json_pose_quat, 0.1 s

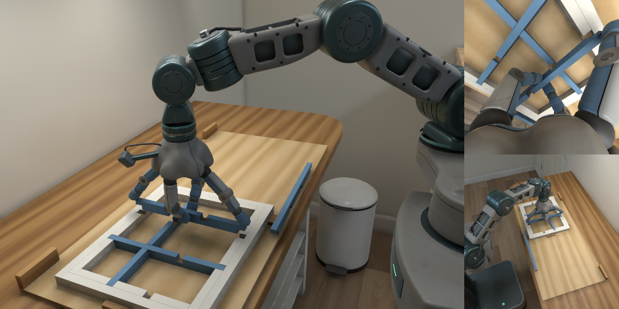R 550 51 55, 0 0 -100, -8 -100 0, 5, tips 0 -11 156, 122 0 140, 0 13 157, -118 0 143. Camera 245 628 481, 31 -85 -43, -95 -32 -3
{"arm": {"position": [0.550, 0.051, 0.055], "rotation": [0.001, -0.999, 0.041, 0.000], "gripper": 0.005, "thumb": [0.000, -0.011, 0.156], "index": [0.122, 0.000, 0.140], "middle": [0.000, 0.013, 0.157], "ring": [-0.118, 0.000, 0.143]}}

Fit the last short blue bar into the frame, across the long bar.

{"arm": {"position": [0.551, 0.052, 0.045], "rotation": [-0.004, -0.999, 0.036, 0.000], "gripper": 0.000, "thumb": [0.000, 0.017, 0.136], "index": [0.114, 0.000, 0.145], "middle": [0.000, -0.027, 0.121], "ring": [-0.111, 0.000, 0.148]}}
